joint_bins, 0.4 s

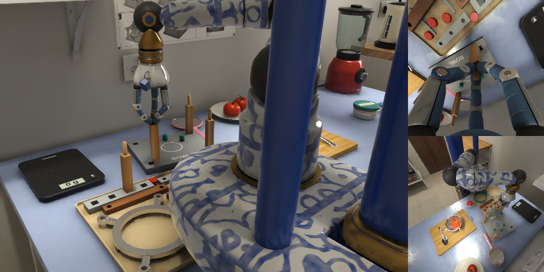R joints 58 79 90 115 -79 85 39, 472 -10 161, -1 1 -100, 96 30 0, 3, tips 0 -10 145, 9 5 146, -9 5 146. Torso joints 566. Base. Camera -299 485 526, 69 -60 -42, -65 -76 1

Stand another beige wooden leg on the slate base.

120 132 125 104 125 128 110 27 128 128 128 128 128 128 128 128 128 128 128 128 128
